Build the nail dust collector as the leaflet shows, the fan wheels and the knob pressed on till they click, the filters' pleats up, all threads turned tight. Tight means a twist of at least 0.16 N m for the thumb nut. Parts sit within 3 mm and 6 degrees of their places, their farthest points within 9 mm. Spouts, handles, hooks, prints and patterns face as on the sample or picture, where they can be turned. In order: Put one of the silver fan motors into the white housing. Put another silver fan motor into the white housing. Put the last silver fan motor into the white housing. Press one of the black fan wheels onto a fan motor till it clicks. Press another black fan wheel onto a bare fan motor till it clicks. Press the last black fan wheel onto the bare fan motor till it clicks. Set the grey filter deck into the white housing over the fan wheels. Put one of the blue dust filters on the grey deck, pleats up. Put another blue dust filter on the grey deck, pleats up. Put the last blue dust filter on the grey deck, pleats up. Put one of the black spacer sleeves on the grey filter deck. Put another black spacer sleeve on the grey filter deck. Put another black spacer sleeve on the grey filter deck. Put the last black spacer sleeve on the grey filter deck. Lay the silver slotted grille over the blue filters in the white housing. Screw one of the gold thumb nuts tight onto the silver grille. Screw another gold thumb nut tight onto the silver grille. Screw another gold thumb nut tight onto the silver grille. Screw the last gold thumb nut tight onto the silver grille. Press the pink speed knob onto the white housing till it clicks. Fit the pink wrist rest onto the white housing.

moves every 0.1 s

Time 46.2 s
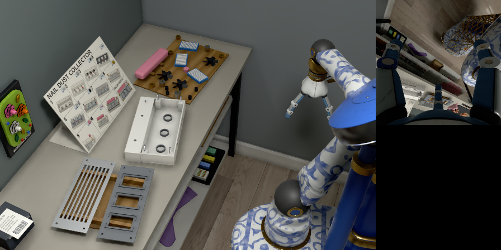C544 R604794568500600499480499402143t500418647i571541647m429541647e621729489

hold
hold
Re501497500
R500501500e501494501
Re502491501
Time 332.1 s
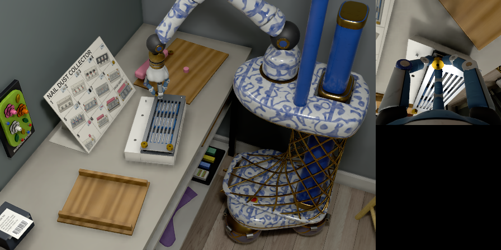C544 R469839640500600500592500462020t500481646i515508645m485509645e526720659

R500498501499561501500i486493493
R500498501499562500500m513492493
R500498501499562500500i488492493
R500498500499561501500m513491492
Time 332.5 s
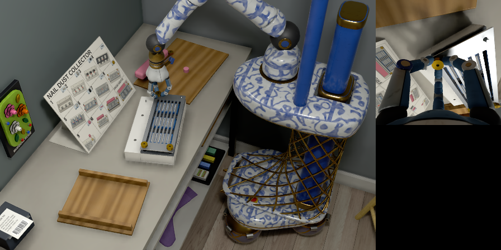C544 R469839640500600500527500404020t500481645i514509645m485509646e526718651

R500498501499561501500
R501498501499561501500e501498477
R501498501499561500500
R501498501499561500500
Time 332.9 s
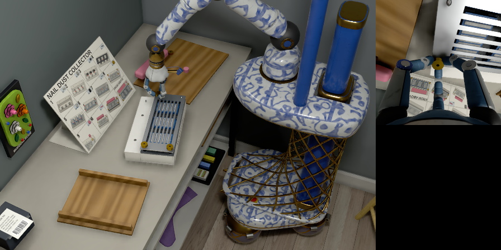C544 R469839640500600500442500419020t500482645i514509645m484509646e526717642

R501498501499561500500
R501498501500561500500
R502498501500561500500
R502498501499562501500
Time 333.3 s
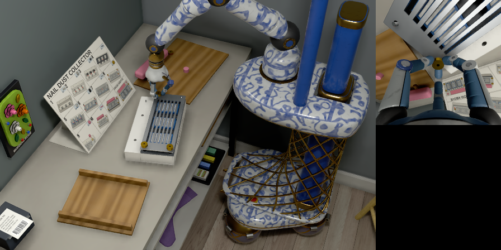C544 R469840640500600500401500483020t500482645i514509645m485509646e526718634

R502498501499562501500
R502498500499561500500
R502498500499561500500e502506476
R502498500499561500500
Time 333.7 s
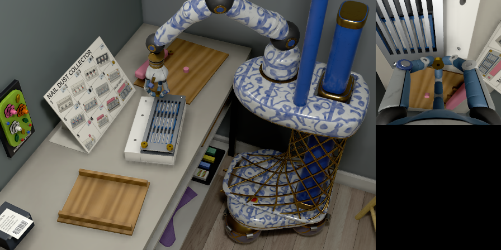C544 R469840640500600499434500575020t500482645i515509645m485509646e527720626

R502498500500561501500
R502498500500561500500
R502497500499561500500
R502498500499561501500
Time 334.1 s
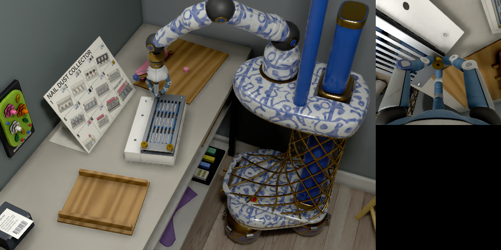C544 R469840640500600499517501599020t500481646i515508645m485509645e527724617

R502498500500561501500
R501498499500557500500
R501497499500536500500
R501497500500514500500
